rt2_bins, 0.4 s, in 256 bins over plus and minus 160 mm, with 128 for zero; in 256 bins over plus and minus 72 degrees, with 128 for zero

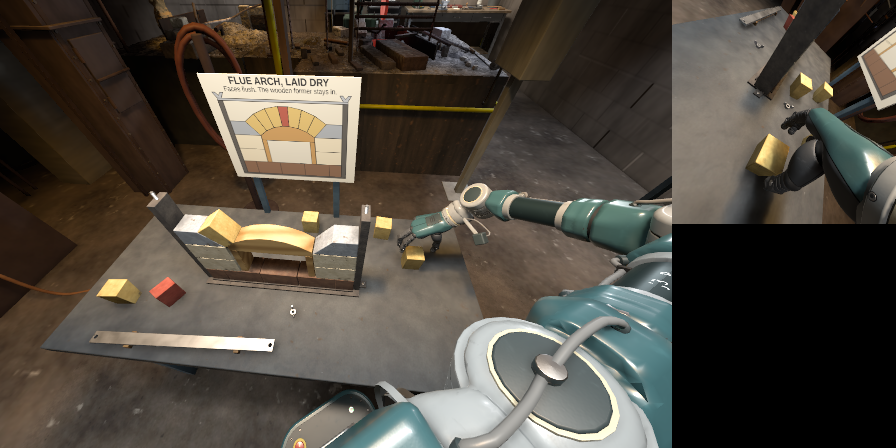R 358 -463 103, 0 0 -100, 56 83 0, 81, tips 15 -1 124, 24 95 126, 6 95 126, -10 40 66, -21 39 60. Base. Camera 120 -44 682, 58 -31 -75, -48 -88 0

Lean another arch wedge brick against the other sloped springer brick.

0 130 128 103 128 128 128 79 128 133 128 128 125 128 128 123 128 128 128 128 128 128 128 128 128 128
